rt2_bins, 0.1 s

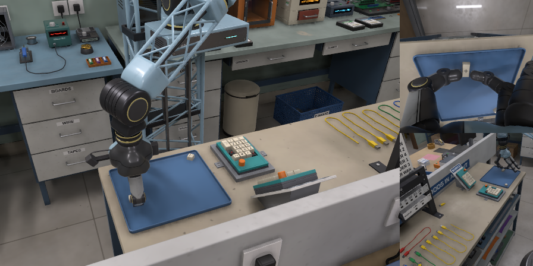R 612 -450 28, -8 2 -100, -97 24 8, 16, tips 0 -21 158, 30 125 157, 0 18 160, -30 124 157. Camera 1317 -691 686, -71 44 -55, 52 86 1

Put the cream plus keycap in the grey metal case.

0 129 128 126 128 128 128 228 128 128 128 128 128 128 128 128 128 128 128 128
